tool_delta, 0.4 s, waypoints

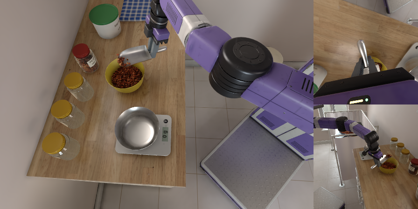R -52 579 523, -24 97 -7, 42 4 -91, 17. Camera 710, -5 90 43, 100 5 0

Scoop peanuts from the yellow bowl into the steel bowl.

R498514500497497504484
